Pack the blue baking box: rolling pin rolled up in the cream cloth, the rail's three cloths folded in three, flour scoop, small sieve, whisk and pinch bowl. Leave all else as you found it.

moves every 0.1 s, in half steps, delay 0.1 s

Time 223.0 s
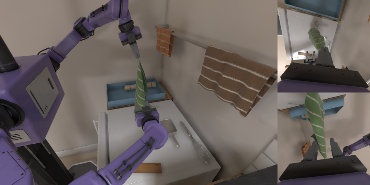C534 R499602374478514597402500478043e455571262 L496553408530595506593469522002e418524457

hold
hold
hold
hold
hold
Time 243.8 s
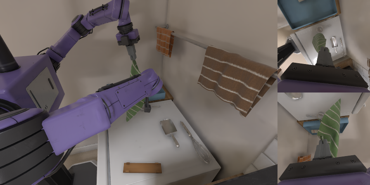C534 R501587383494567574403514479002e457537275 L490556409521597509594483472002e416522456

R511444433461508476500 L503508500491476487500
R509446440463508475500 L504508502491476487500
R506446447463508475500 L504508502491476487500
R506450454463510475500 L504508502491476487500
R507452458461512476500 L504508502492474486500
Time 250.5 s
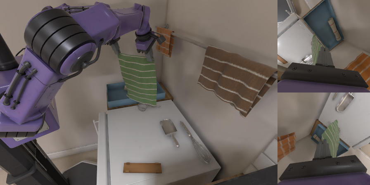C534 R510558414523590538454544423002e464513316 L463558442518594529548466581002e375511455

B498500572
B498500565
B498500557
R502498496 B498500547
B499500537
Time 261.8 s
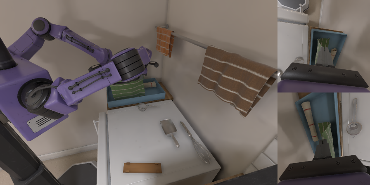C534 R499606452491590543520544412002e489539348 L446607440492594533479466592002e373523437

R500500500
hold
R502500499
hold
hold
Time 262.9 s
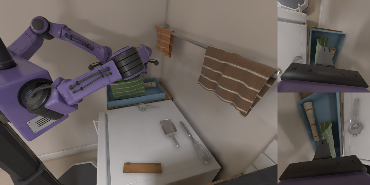C534 R498603455490590543519544412002e488538350 L445603443493594533479466592002e372522438

R480436565 L480436565
R482438562 L482438562e467486526
R484442560 L484442560
R486444559 L486446559
R483448559 L486448559
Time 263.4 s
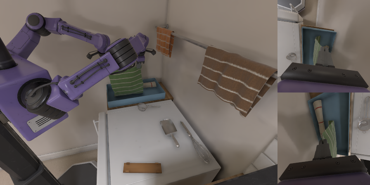C534 R495591468491590542520543412002e483535361 L441591456493594533479466592002e365518443

R483448559 L484450558
R483452556 L483452556
R485454555 L485454555
R487456554 L485456555
R487458554 L487458554
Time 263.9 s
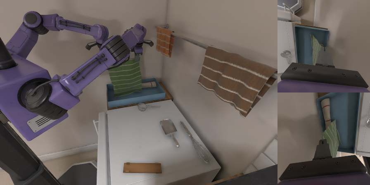C534 R492581479491590542520544412002e476534374 L439581467493594533480466592002e360516446

R487460554 L485462552e484502516
R486464549 L487466548e487504516
R490476534 L490476534
L494486519
R497494507 L497494507
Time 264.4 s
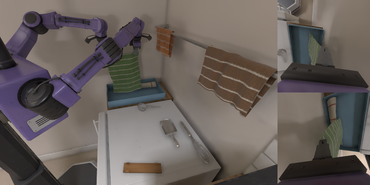C534 R489574488491590542520543412002e465539387 L436574476493594533479466592002e357517449

hold
hold
hold
hold
hold
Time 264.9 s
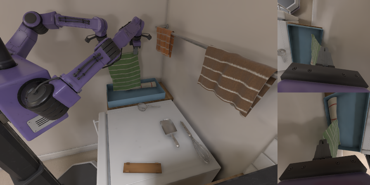C534 R490574489491590543519544412002e464539389 L436574477492594533479466592002e357517449

R497500500
hold
hold
hold
hold
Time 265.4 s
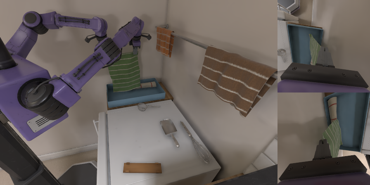C534 R489574489491590543520544412002e464539388 L436574477492594533479466592002e357517449

hold
hold
hold
hold
hold
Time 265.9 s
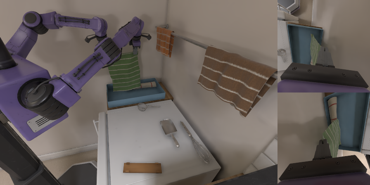C534 R489574489491590543520544412002e464539388 L436574477492594533479466592002e357517449

R501516494 L501516494
R502532486 L502532486
R505538477 L505538477
R509530467 L509530467
R510520459 L510520459
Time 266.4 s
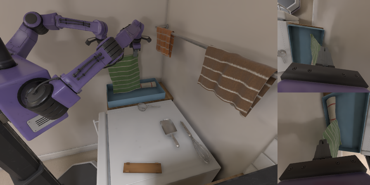C534 R490578487491590543520544412002e467538385 L436578475492594533479466592002e357517449

R508514453 L511514453
R509512450 L509512450
R509514450e537490445 L509514450
R511518450 L511518450
R510522451 L513524452
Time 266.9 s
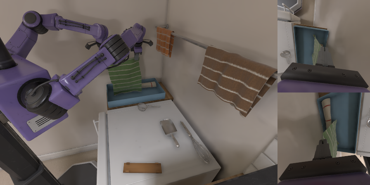C534 R492581478491590543520544412002e475534374 L438581465493594533480466592002e359516446

R511526453 L511528453e516504488
R511530453 L509530454e517506490
R509534454 L509534454e517508490
R508536455 L509536454e521508488
R509540454 L509540454e521508488
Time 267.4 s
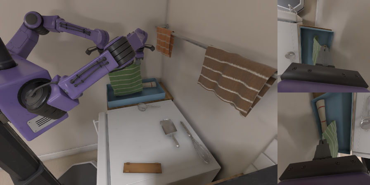C534 R494587468491590543520544412002e481533364 L441587456492594533479466592002e363517443

R509542454 L509542454
R509544454 L509544454
R509546454 L510546456
R510548456 L510548456
R509550457 L509552457
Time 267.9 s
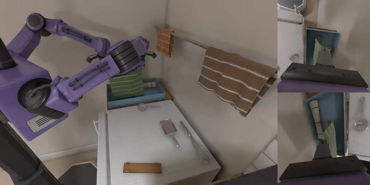C534 R496596459491590543519544412002e485535355 L443596447492594533479466592002e367518440

R509554457 L509554457
R508554460 L508554460e526520489
R505540469 L506538471
L504522482
hold
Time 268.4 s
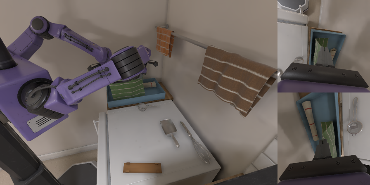C534 R498605452491590543519544412002e488537348 L445605440492594533479466592002e372522437

hold
hold
hold
hold
hold
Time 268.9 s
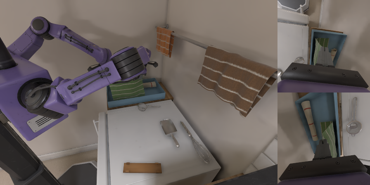C534 R498606451491590543520544412002e488538347 L445606439492594533479466592002e373522437

R502500499
hold
hold
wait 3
R498518511 L497518510
R498536521 L495538521
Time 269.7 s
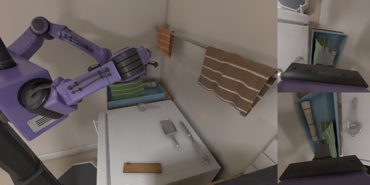C534 R498606451491590543520544412002e489538347 L445606439492594533479466592002e373522437

R496552532 L495552531
R494556541 L494556541
R491552550 L493552552
R488546562 L488548562e495528535
R484542578 L485544576e490530544
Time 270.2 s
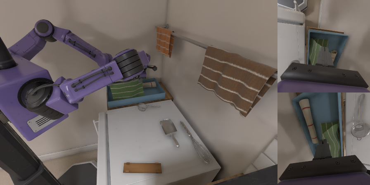C534 R497616458490590542520543412002e488541355 L444616446492594533479466592002e374526440

R483542590 L482542589
R480540600 L480540600
R480538603 L480540603
R480538597 L482538599
R482538589 L482538589
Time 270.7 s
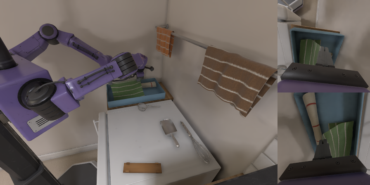C534 R494624477490590542520543412002e482549373 L440624464492594533479466592002e371531449

R486538571 L486538571e491534533
R493542552 L491540550e497534524
R498546526 L498546526e506534513
R504550502 L504550502e516532501
R510552483 L511552480e523530494
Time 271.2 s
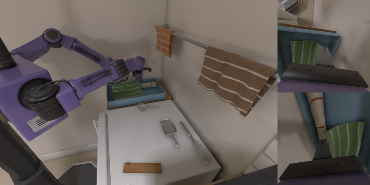C534 R492632488490590542520543412002e473561387 L438632476492594533479466592002e370538455

R512552469 L513552466e526530489
R514550461503498500500 L514550461504500499500
R515546455506500501500 L513546456507500500500
R516544450507500503500 L514544451508500501500
R516540442507500503500 L517540444510500503500e536530467
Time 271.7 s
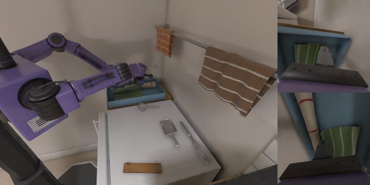C534 R494642482490589544520545413002e476564383 L441642470492593535479464591002e375543452

R518538436507500503500 L518538436511500502500e532540475
R519534430508498501500 L519536430511500502500e528548480
R518532426508500501500 L520532425511500502500e526554482
R519528423507500503500 L519528423511500502500e525556480
R513520442504500502500 L514520441e517544486
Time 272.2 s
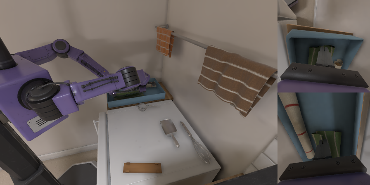C534 R498650469489587549519550416002e485563371 L445650457490590542480457588002e381551447

R507510465
hold
hold
hold
hold
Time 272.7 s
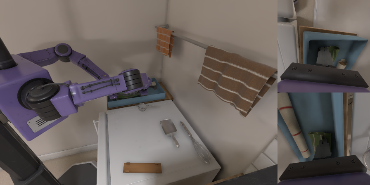C534 R499652463489586550519551416002e488563364 L446652451490589544480455587002e384557445

hold
hold
hold
hold
R500498500502500499510 L500498500500500500510
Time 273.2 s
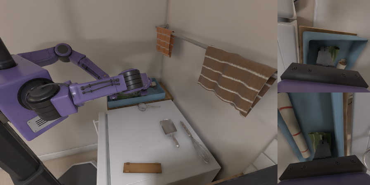C534 R499652463489586550519551416002e488563364 L446652451490589544481455587002e384557445

R499498498502500499514 L499498498500500500514e499508506
Le497508507
R500496497 L500496497e495514511
R502484489 L501482492
R503470480500500500504 L503468483500498500504
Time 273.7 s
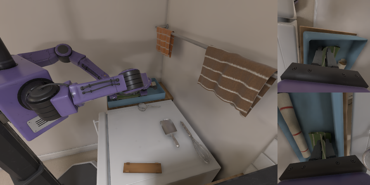C534 R499651463489586550519552416016e489563364 L446651450490589544481455587016e383558446

R505458472 L505456477
R507452468 L506452471
R507450468e513474459 L506450471
R506452471498500501506 L504450475500500500506
R501448480496502501500 L498448487497504500500e489468508
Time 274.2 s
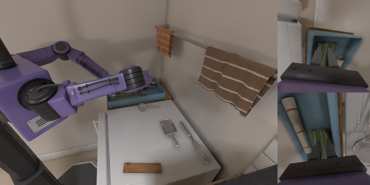C534 R501643457489586551519552417026e491557358 L447643446490589544480455587026e383553445

R495444489494504499503 L493442500494506499503e476462522
R490438497494508499500 L488440511490508500500e467462533
R488436501492508499504 L486438515489508498504e464464535
R487434502492510499500 L486438518489510498500
R488436501492510499503 L487438516489510498503
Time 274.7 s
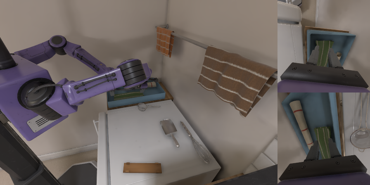C534 R500632455491587548516549414033e491549354 L446631446493591540483459590033e379546448

R488436501492510499500 L487436516489510498500
R491440501492508499500 L486440515490508500500
R491456501494506499500 L489456513493506500500
L493476507
hold
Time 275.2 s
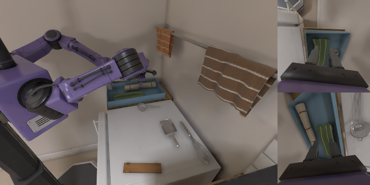C534 R497620456495590544511544411036e488541354 L443620449496594534489465593036e371539454

hold
hold
R500498500
hold
hold
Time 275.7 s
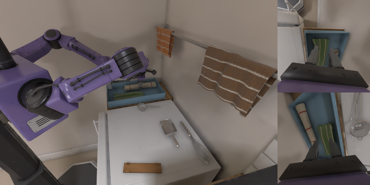C534 R497620456495590544511544411036e488540354 L443620449495594534489466593036e371539455

hold
R498498501
hold
L498500501
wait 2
R500500500
hold
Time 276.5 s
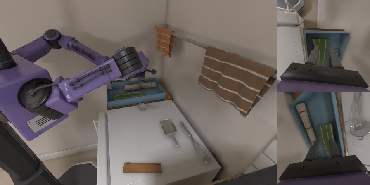C534 R497619456495590544511544411036e487540355 L443620449495594534489466593036e370539455

R497490500500506500500 L500494503502504499500
R493470497503516500500 L499486508503512498500e488498511
R488450496504526499500 L499476516506518498500e483496514
R484440494506530501500 L498470518507522500500
R484434494506532501500 L498468521507524500500
R485434493506534501500 L498468518507526500500
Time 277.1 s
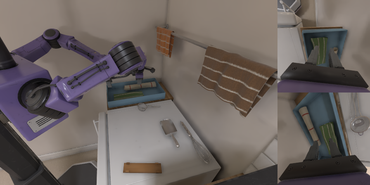C534 R496613455500589546501546411036e485534353 L443617451499593537496463593036e368538456

R488434494506534498500 L499468520507526500500
R487434495506536498500e463440489 L499468520507526500500
R488444496504530499500e469452490 L498474518507520500500
Re479472495 L498482511
R496484498
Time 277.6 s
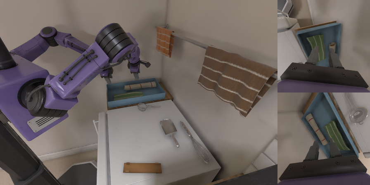C534 R493600454511587548481550415036e479522350 L443611455506591541512459590036e364536459

hold
hold
hold
hold
B500500498
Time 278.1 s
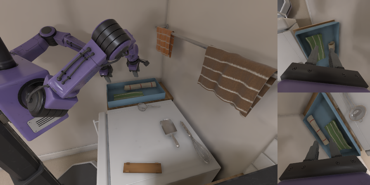C534 R493599454513587548477550416036e478520350 L443610456507591542514458590036e363535459

B500500490
B500500479
R503500498 L503500498500502500500 B501500468
R504500495 B501500458
B501500449
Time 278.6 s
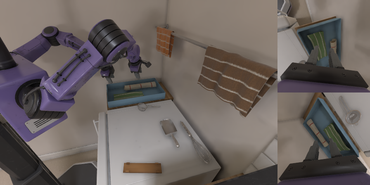C534 R498598447515587547473550418036e477520344 L448609452509591541519458589036e369535459

L500500497 B501500440
R500498497 L500500497 B502500434
B502500428
R500500497 B501500424
R500500497 B501500421
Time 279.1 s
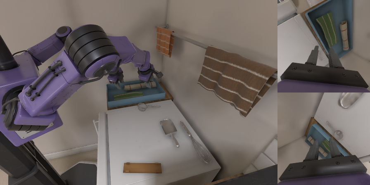C534 R515598414526587543455550426036e472520318 L468610430518591538539458582036e392535455

B502500419
B502500419
B501500421
B501500425
B502500429
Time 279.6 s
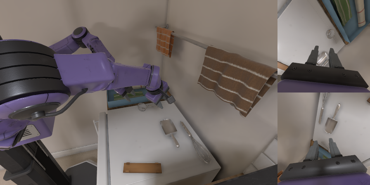C534 R526599367537587533435550442036e456520288 L486610396529591531561458567036e421535442

B502500435
B501500442
R500500503 B501500451
B501500460
B501500470
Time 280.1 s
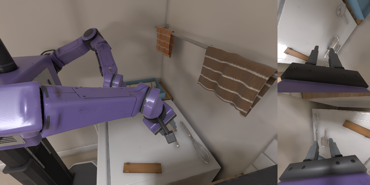C534 R525599329544587524424550459036e438520268 L492610366535591523575458551036e439535427

R501500504 L500500503 B500500481
L501500504
R502500506 L499500506
hold
hold
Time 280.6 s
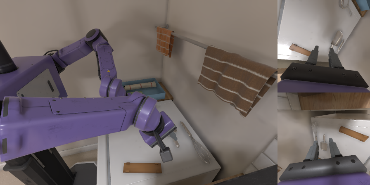C534 R523599319545587521421550464036e433520264 L492610359536591521578458546036e444535422

hold
hold
hold
Re504518482
R500500503e509540464
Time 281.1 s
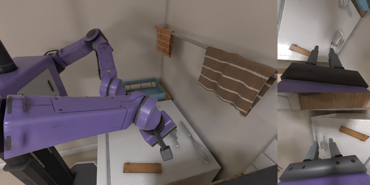C534 R523599320545587521421550464036e433520265 L492610359536591521578458546036e444535423

Re513560449
Re513572446
Re513578449
Re512580455
Re511580460
